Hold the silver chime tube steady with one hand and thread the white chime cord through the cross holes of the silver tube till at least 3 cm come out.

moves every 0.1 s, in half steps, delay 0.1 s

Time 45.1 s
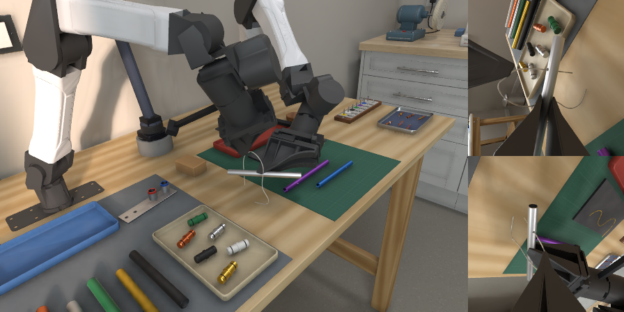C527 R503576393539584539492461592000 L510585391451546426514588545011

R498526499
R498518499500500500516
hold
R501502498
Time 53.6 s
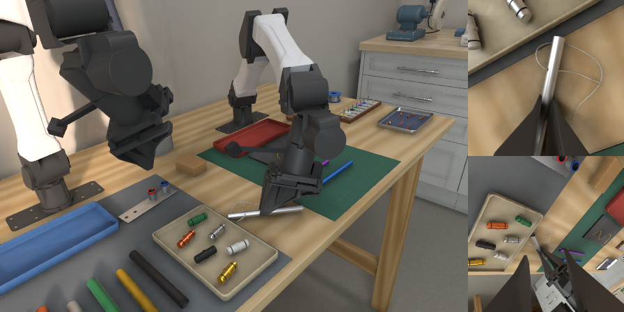C527 R463563373539584538493461592041 L510601379471593478490520597011

hold
hold
hold
L503502505503498497500
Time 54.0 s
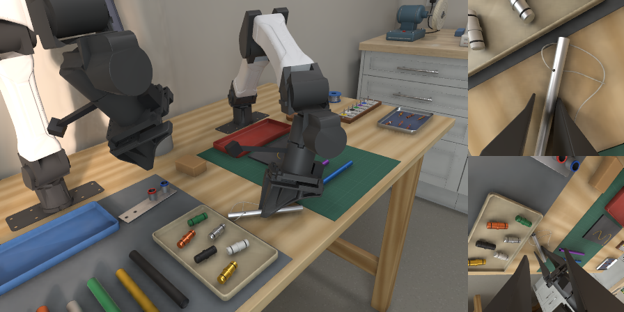C527 R463563373539584538493461592041 L511600379471593477490521597025

L508496507502496494500
L514482512501496496503
L514460520
L515436534500500497507
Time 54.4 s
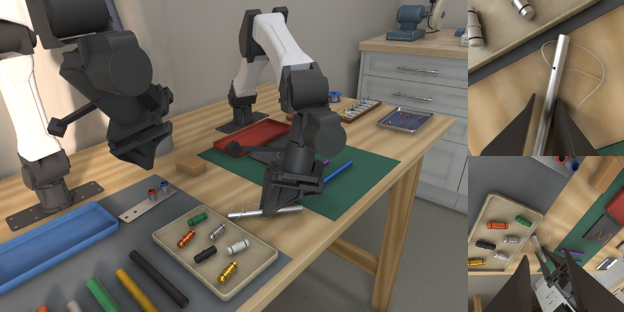C527 R463563373539584538493461592041 L511599380473593477489520597028

L523418559
L529410586500500497507
L532412607
L528422611500500500504
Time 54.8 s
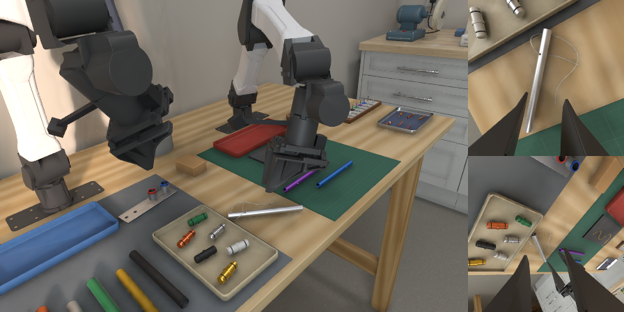C527 R463563373539584538493461592041 L515586390474594477489521597041

L523438599
L514454573502500501500
L507474543
L501486520
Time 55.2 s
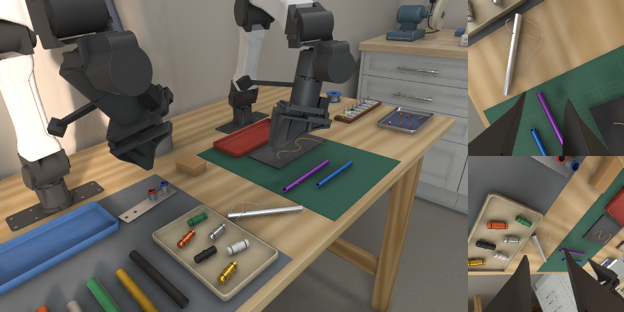C527 R463563373539584538493461592041 L519576405474594477489521597045

hold
hold
hold
hold
